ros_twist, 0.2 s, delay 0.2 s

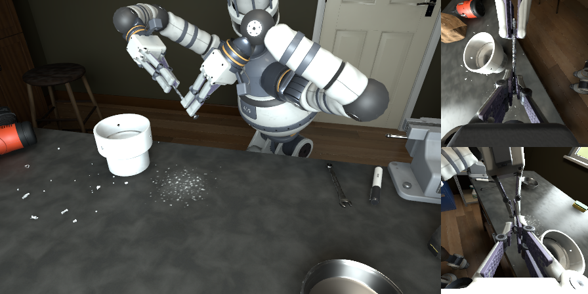R 434 122 176, -11 86 -50, 95 24 21, 8. L 419 205 140, 47 -40 -78, -88 -32 -36, 5. Camera 738 812 460, -46 -70 -54, -84 55 0

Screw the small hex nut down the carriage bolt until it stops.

right_twist: {linear: {x: 0.001, y: 0.002, z: -0.002}, angular: {x: -0.23, y: 1.84, z: -1.06}}
right_gripper: {position: 0.020}
left_twist: {linear: {x: 0.000, y: 0.000, z: 0.000}, angular: {x: 0.00, y: 0.00, z: 0.00}}
left_gripper: {position: 0.000}
